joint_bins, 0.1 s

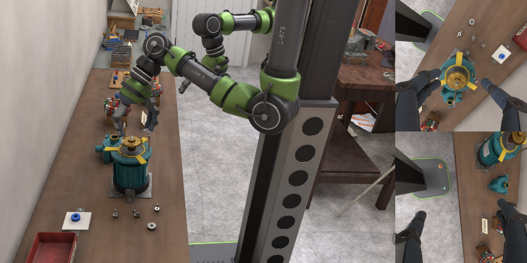R joints -23 -50 141 16 -110 25, 152 -162 1040, 28 11 -95, 96 -4 28, 126, tips 0 -75 146, 12 74 147, -12 74 147. L joints -40 -11 116 -37 -89 -117, 378 56 1035, 0 1 -100, 88 47 0, 74, tips 0 46 146, 12 -45 146, -12 -45 147. Torso joints 835. Base. Camera 388 1026 1607, -17 -85 -51, -99 14 9

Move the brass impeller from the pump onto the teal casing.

127 128 128 128 128 129 255 128 128 128 128 128 128 128 128 128 127 129 121 128 132 132 151 128 128 128 128 128 128 128 128 128 128 128 128 128
